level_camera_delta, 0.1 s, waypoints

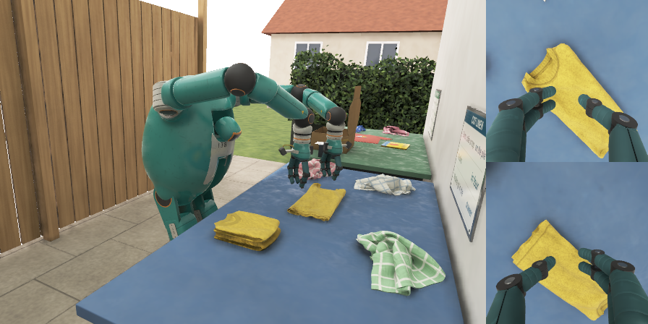R 219 373 1148, 1 100 0, -33 0 95, 34, tips 0 -26 145, 12 25 147, -12 25 147. L 369 376 1267, 2 100 2, 31 1 -95, 33, tips 0 26 145, 12 -24 146, -12 -25 146. Base. Camera 1290, 1 26 97, 100 -4 0

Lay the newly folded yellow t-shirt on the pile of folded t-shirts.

R509500517500525500501m500500500 L502500478500524500501t500501499i500500500m500500500 B500500500
